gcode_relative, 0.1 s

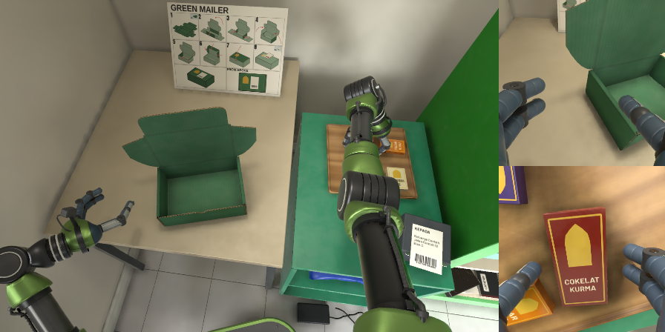R 640 -545 32, -1 0 -100, 60 80 0, 83, tips 0 -51 146, 12 49 146, -12 50 147. L 563 214 165, 80 -47 -38, -50 -86 0, 74, tips 0 47 145, 12 -45 147, -12 -45 147. Base. Camera 193 -94 859, 49 -7 -87, -21 -98 -4

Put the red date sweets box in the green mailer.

T1 G91 G1 X0.0 Y-0.1 Z-0.5 A0.0 B0.0 C0.0 S83.5
T2 G91 G1 X0.0 Y0.0 Z0.0 A0.0 B0.0 C0.0 S74.6
